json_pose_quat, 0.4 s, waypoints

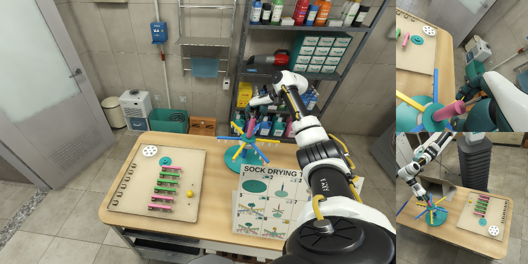R 485 -586 295, 0 0 -100, 91 42 0, 27, tips 15 25 124, 24 68 126, 6 68 125, -10 40 65, -22 40 58. Base. Head -30 42. Camera 64 -49 790, 64 -37 -67, -50 -87 0
{"arm": {"position": [0.485, -0.586, 0.295], "rotation": [0.001, -0.538, -0.843, 0.001], "gripper": 0.027, "thumb": [0.015, 0.025, 0.124], "index": [0.024, 0.068, 0.126], "middle": [0.006, 0.068, 0.125], "ring": [-0.010, 0.040, 0.065], "little": [-0.022, 0.040, 0.058]}, "base": [0.000, 0.000, 0.000], "head": [-0.524, 0.731]}

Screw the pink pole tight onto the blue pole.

{"arm": {"position": [0.486, -0.584, 0.295], "rotation": [0.002, -0.472, -0.882, 0.001], "ring": [-0.010, 0.041, 0.065], "little": [-0.021, 0.039, 0.059]}}
